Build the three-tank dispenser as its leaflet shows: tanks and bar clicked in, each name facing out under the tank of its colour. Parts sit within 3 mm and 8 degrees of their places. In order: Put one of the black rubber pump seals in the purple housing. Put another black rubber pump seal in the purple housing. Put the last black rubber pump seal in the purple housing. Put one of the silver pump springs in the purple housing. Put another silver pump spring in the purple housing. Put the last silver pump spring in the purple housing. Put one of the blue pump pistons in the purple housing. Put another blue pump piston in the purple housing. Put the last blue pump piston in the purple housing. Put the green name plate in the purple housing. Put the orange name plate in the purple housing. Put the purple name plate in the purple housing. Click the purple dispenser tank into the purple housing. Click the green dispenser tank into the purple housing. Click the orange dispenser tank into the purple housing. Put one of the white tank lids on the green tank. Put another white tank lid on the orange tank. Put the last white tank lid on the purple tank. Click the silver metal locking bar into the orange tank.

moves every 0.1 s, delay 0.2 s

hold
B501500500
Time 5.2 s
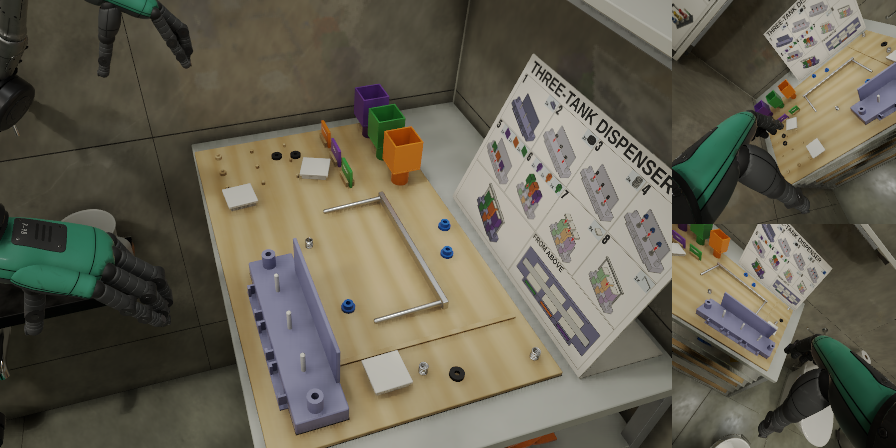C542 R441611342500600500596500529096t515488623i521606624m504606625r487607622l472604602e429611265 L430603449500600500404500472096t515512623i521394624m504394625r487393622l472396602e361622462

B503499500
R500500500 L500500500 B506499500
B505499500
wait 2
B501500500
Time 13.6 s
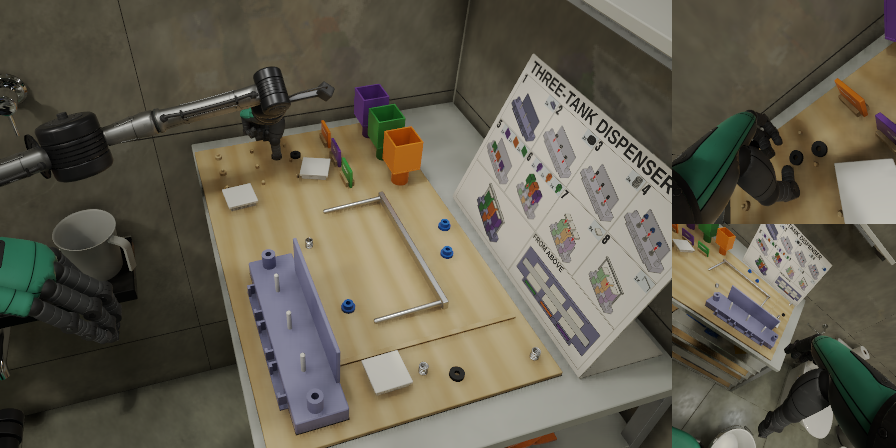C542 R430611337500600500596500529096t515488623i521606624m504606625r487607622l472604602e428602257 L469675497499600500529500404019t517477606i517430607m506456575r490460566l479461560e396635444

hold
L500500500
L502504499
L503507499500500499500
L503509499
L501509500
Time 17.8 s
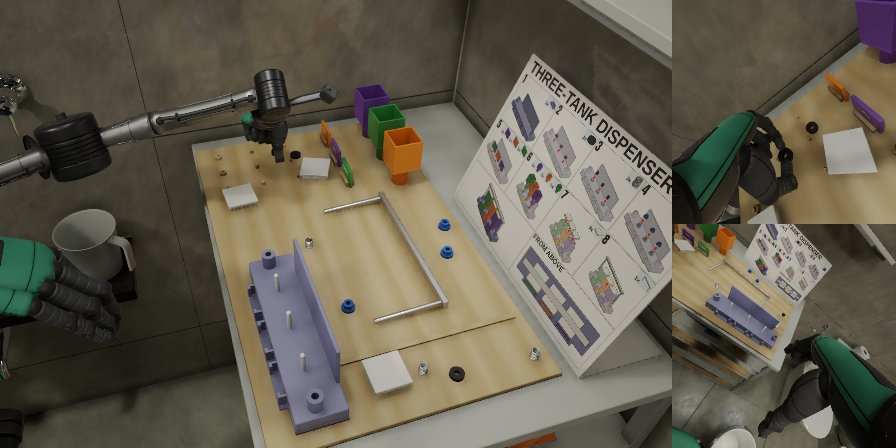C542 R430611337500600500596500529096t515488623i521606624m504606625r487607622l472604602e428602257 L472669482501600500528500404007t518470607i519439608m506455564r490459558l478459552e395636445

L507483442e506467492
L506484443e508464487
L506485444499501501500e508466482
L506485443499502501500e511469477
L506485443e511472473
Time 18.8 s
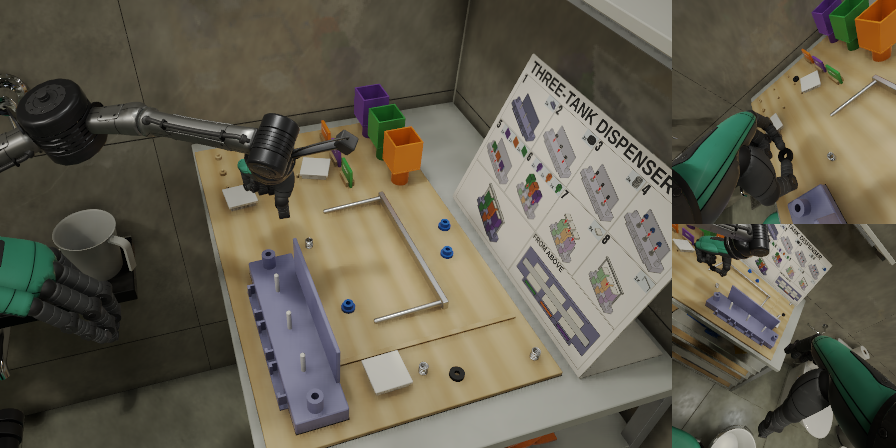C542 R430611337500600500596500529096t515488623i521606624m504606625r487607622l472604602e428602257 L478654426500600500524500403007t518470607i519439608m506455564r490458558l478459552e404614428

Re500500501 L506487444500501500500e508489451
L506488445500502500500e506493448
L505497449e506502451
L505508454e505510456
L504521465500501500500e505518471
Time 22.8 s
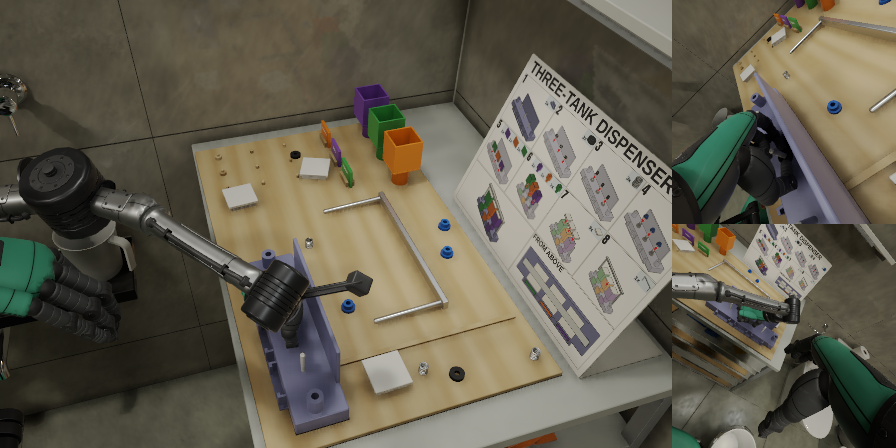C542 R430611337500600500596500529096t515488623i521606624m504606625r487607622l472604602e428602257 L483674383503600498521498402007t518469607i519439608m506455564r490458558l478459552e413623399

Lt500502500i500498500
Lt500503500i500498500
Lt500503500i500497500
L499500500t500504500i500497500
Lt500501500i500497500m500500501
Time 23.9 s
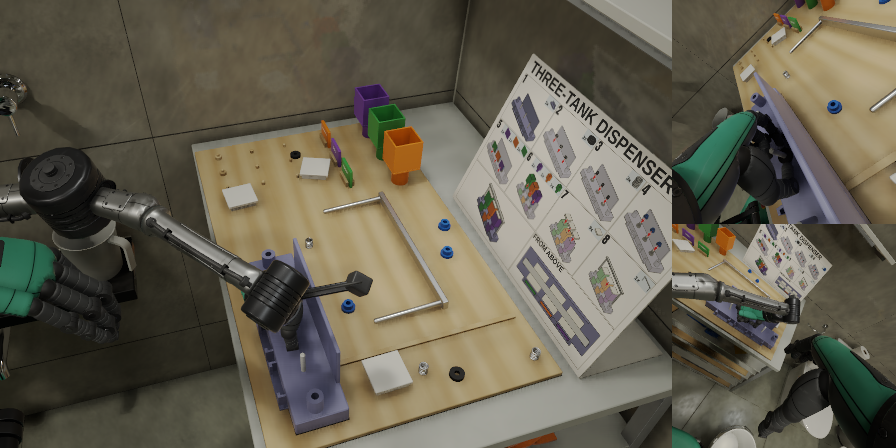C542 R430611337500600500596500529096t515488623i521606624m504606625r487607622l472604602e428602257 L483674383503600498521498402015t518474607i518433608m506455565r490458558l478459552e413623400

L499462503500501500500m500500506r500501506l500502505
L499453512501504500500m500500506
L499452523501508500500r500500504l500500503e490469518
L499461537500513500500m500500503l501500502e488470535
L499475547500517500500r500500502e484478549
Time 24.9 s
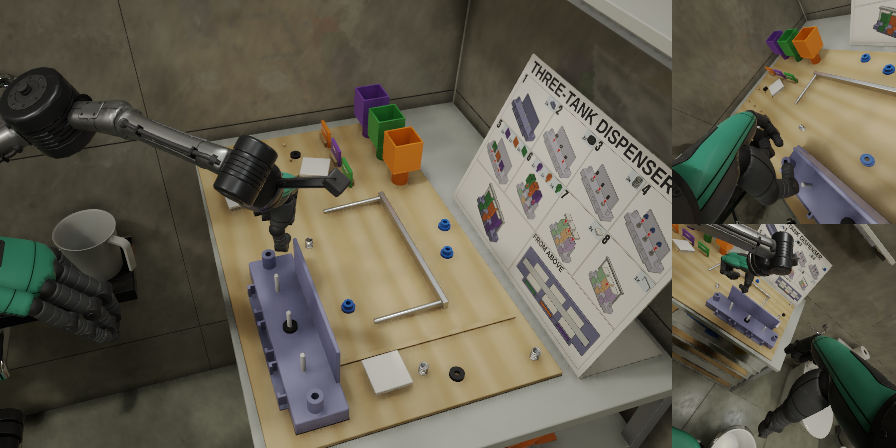C542 R430611337500600500596500529096t515488623i521606624m504606625r487607622l472604602e428602257 L482650410502600498487499401014t518474607i517433608m506456574r490460566l479461559e403607423

L499511556500520500500
L498511556501520500500
L498512555501520500500
L499512555501520500500e473511530
L499512556501520500500e475511525
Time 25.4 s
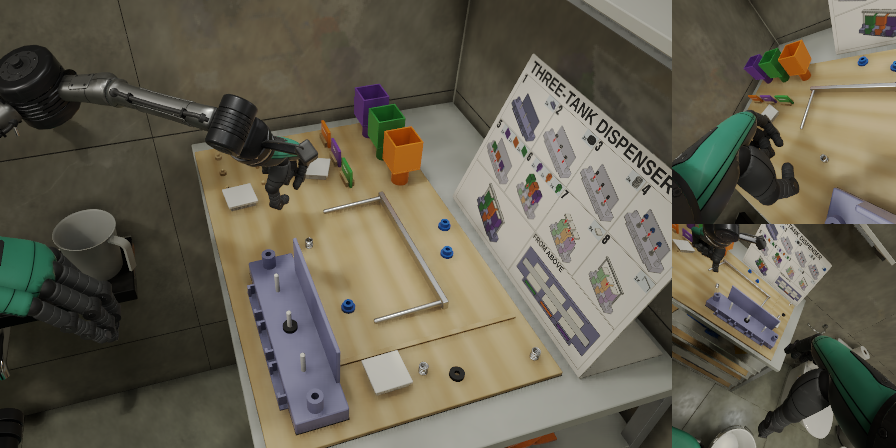C542 R430611337500600500596500529096t515488623i521606624m504606625r487607622l472604602e428602256 L481656438501600498453499412014t518474607i517433608m506456574r490460566l479461559e390610445

L499511556501520500500e475512522
L498511556500520500500
L498512555500520500500
L498512555500520500500
L499512555500520500500
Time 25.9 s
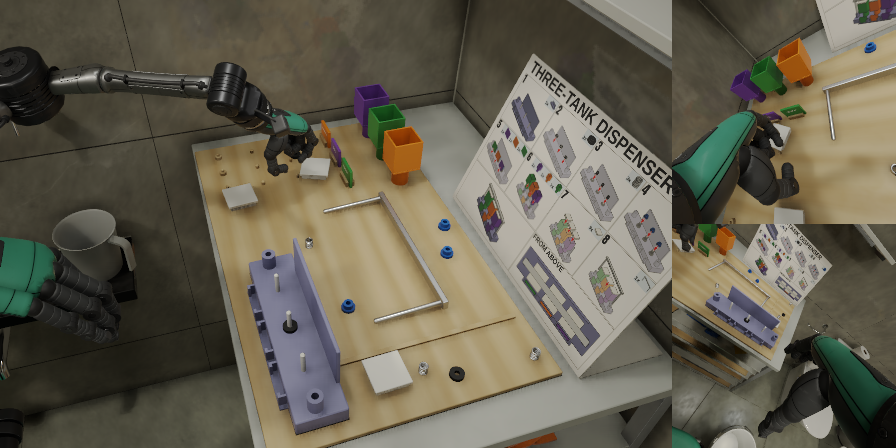C542 R430611337500600500596500529096t515488623i521606624m504606625r487607622l472604602e428602257 L481662465500600499426499433014t518474607i517433608m506456574r490460566l479461559e378616457

L499513555500520500500
L499515554500519500500
L499518548500517500500
L499522532500512500500
L500523516501507500500
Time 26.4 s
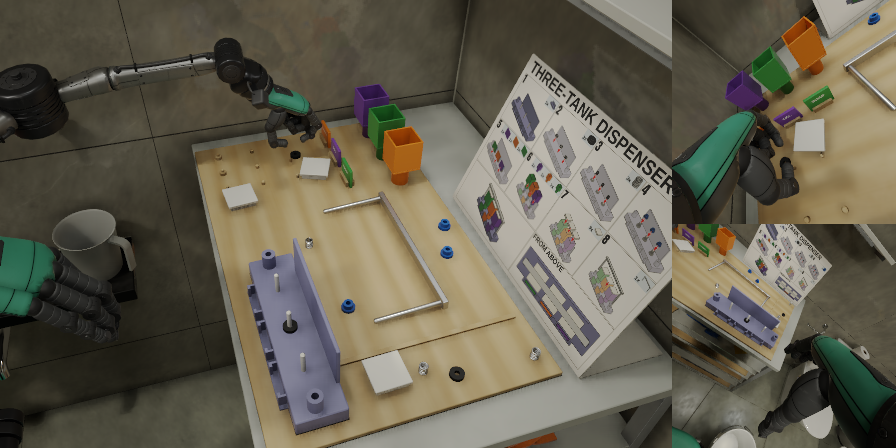C542 R430611337500600500596500529096t515488623i521606624m504606625r487607622l472604602e428602257 L480668492499600499408499462014t518474607i517433608m506456574r490460566l479461559e376625460

L500514505
L500505501
hold
hold
hold
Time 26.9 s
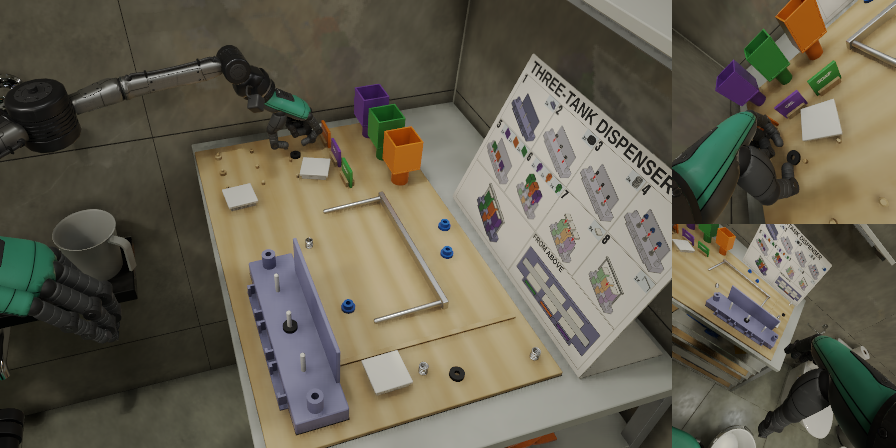C542 R430611337500600500596500529096t515488623i521606624m504606625r487607622l472604602e428602257 L480675499499600500405499470014t518474607i517433608m506456574r490460566l479461559e381630458

L499503499499500499500t499503500i499497500
L499505499
L499508500e498500501
L500509500
L500510500t500501499
L500510500
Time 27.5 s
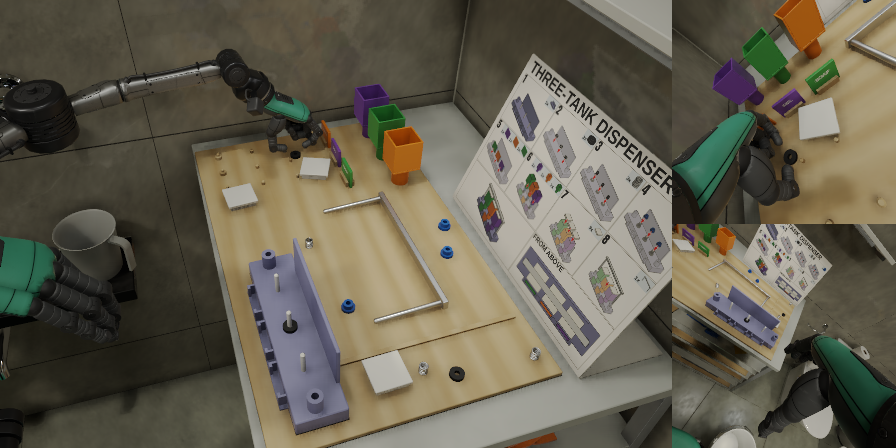C542 R430611337500600500596500529096t515488623i521606624m504606625r487607622l472604602e428602257 L480678499500600499405500470018t517476607i517430608m506456574r490460566l479461559e380630458

L499507500
hold
hold
L500500500
hold
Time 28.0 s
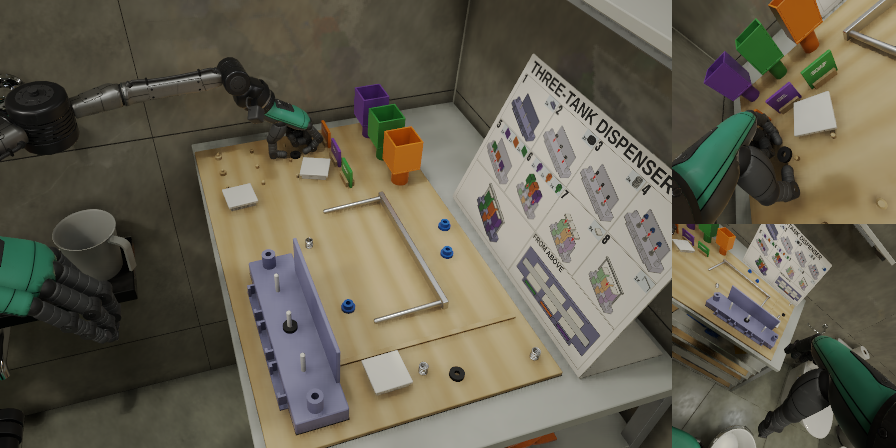C542 R430611337500600500596500529096t515488623i521606624m504606625r487607622l472604602e428602257 L480681499501600499405500470019t517477606i517429608m506456574r490460566l479461559e380631458

hold
Lt500495500i500505500
hold
Li501505500
Li501505500
Lt500499500i500505500
Lt500498500i500505500
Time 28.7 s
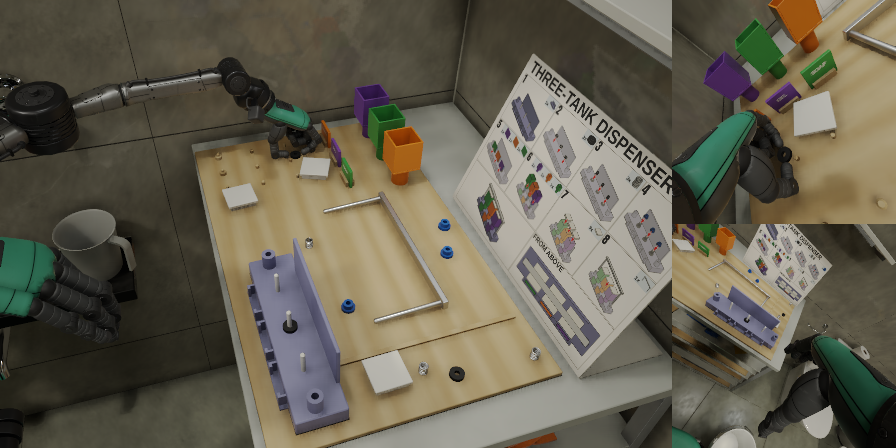C542 R430611337500600500596500529096t515488623i521606624m504606625r487607622l472604602e428602257 L480681499500600499405500470013t517473606i517434608m506456574r490460566l479461559e380631458

Lt500497500i500505500
Lt500496500i500501500
L499501500t500499499i500502499m500500499
L500502500t501498498i501503498m500500497r500500497l500500498
L500503500i501504498l501500497
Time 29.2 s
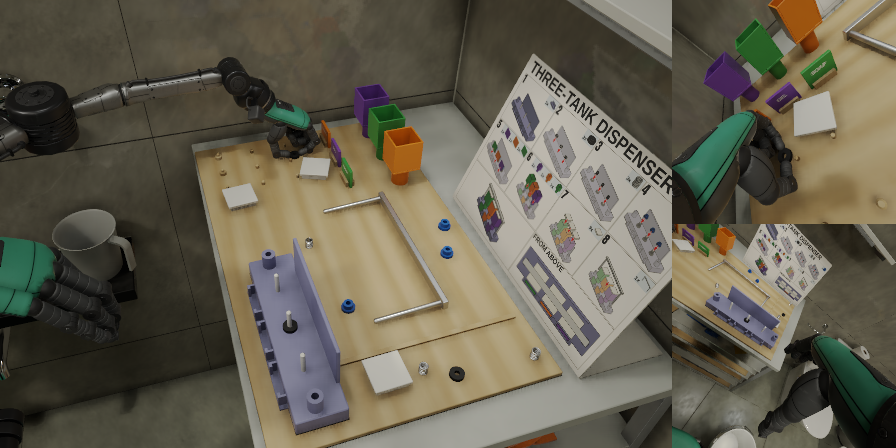C542 R430611337500600500596500529096t515488623i521606624m504606625r487607622l472604602e428602257 L480681499500600499405500470008t517470607i518439608m507456574r490460566l479461559e380631458

L500503500t501497499i501505499m500500497r500500497
Lm500500497r500500497l501499498
Lm500500497l500500498
L500504500m500500497r500500497l500500498
Lm500500497r500500497l500500498
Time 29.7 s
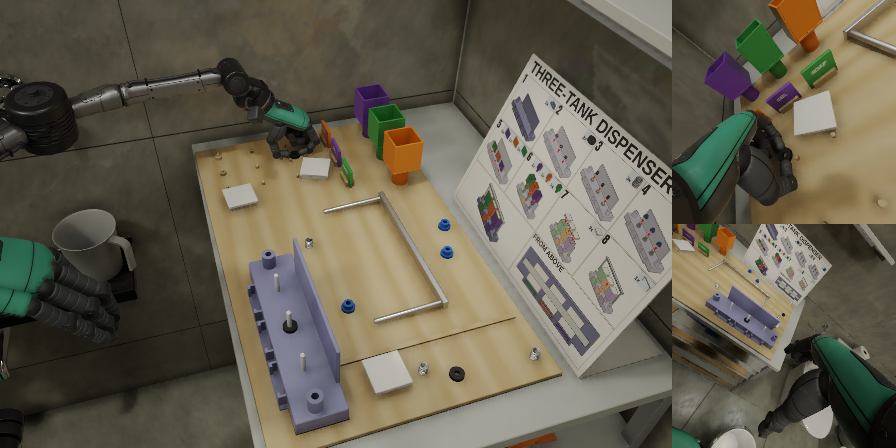C542 R429611337500600500596500529096t515488623i521606624m504606625r487607622l472604602e428602257 L480681499501600499405500470007t518470606i518438608m507456570r490460562l479461556e380631458

hold
Lm500500497r500499498l500499498
hold
L500500500500500500500
L500498500r500499499
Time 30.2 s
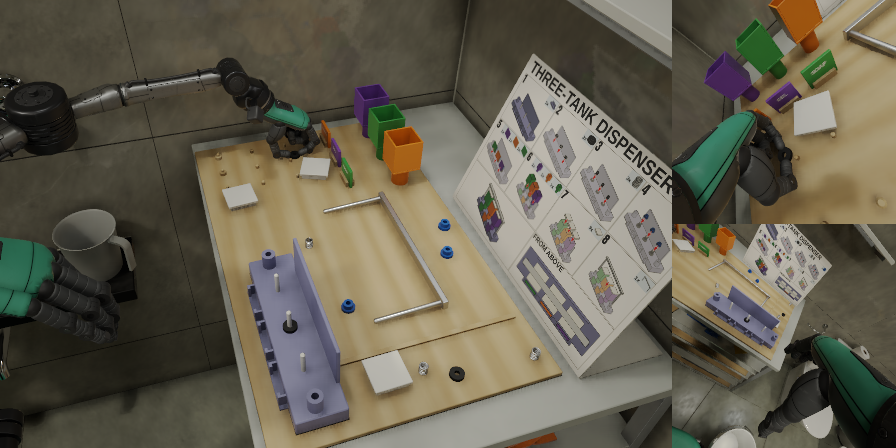C542 R429611337500600500596500529096t515488623i521606624m504606625r487607622l472604602e428602257 L480681499501600499405501470007t518469606i518438608m507456565r490459558l478460553e380632458

L500495499
L500484493500498500500
L500473485500495500500
L499472469500489500500
L499479455500484500500
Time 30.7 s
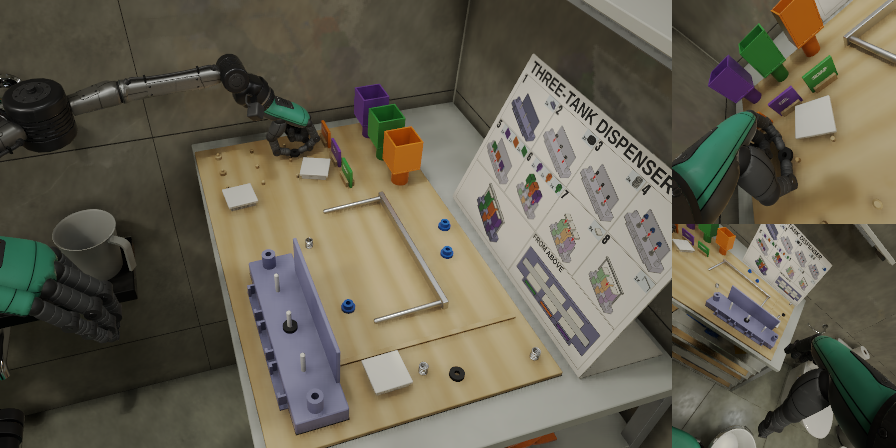C542 R430611337500600500596500529096t515488623i521606624m504606625r487607622l472604602e428602257 L480678497501600499405500468007t518469607i518438608m507456564r490458557l478459552e379630459

L499484446500481500500e488482504
L499485444500480500500e496482499
L498486444500480500500e504483495
L499486444500480500500e511485491
L499486444499480501500e517483486
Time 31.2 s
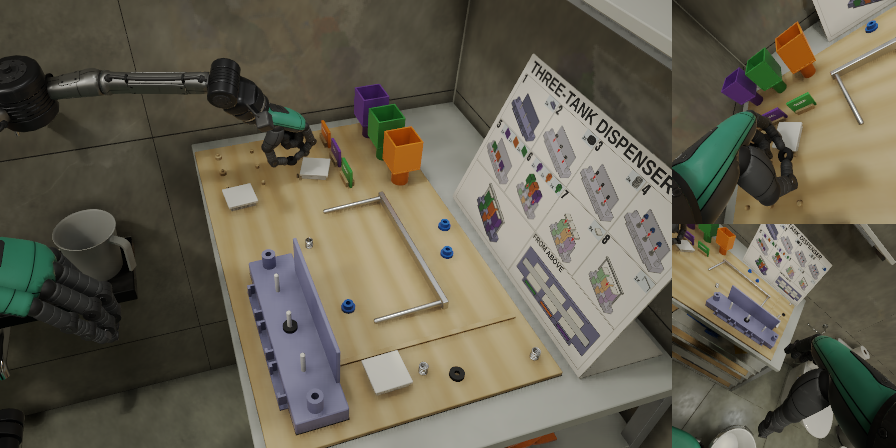C542 R430611337500600500596500529096t515488623i521606624m504606625r487607622l472604602e428602257 L479668474501600499418500443007t518469607i518438608m507456564r490458557l478459552e373622461

L499488443499480501500
L499486443499480501500
L498487443500480501500
L499486443500480501500
L499487443499480501500e530487468
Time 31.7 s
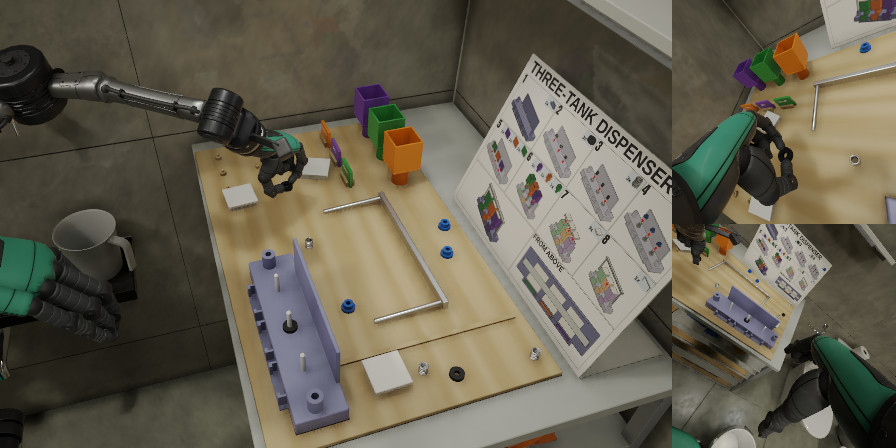C542 R430611337500600500596500529096t515488623i521606624m504606625r487607622l472604602e428602257 L478662446501600499442500419007t518469607i518438608m507456564r490458557l478459552e380615455

L499487443499480501500e529487463
L498487442499480501500e528488460
L498490443499480501500e528492457
L498492445499481501500e525492455
L498504454500484501500e520496460
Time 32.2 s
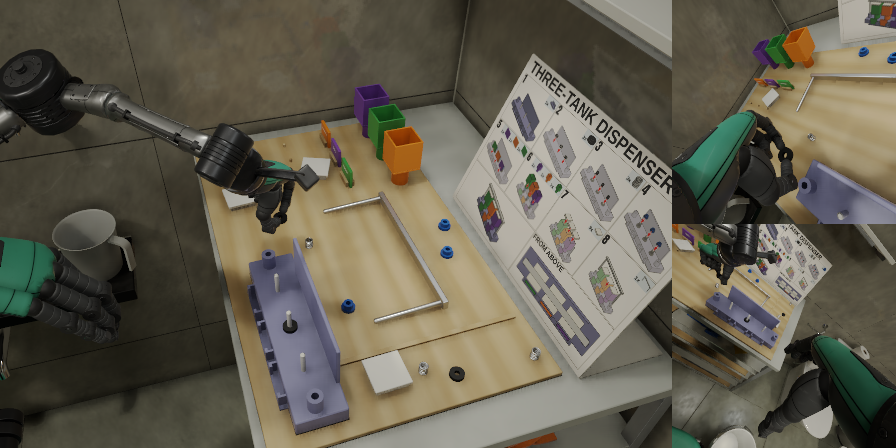C542 R429611337500600500596500529096t515488623i521606624m504606625r487607622l472604602e428602257 L477656419501600499473499404007t518469607i518438608m507456564r490458557l478459552e395609439

L498517464500488501500e516503469
L499525479500493501500e510508483
L500523491500497500500
L500515498
L500506500499500500500
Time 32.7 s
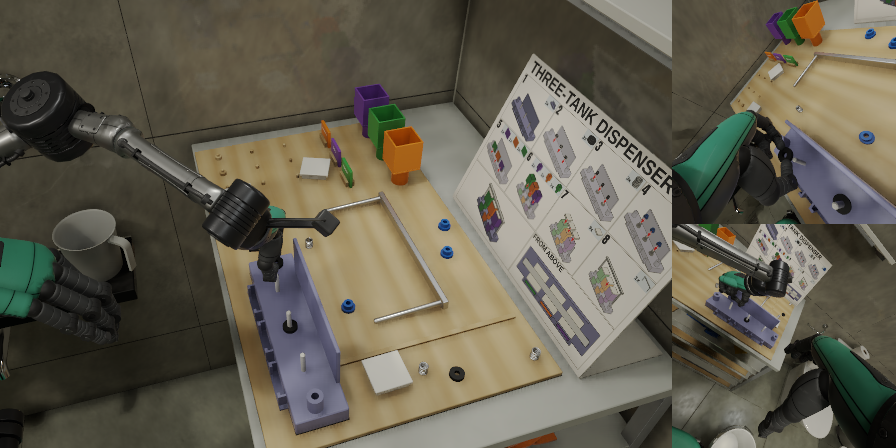C542 R430611337500600500596500529096t515488623i521606624m504606625r487607622l472604602e428602257 L477661400500600499495499400007t518469607i518438608m507456564r490458557l478459552e404608422

L500500500
hold
hold
L499501500500500499500
L498502501499500497500t499498498i501505497r500499500l500499500
L498504501499500497500
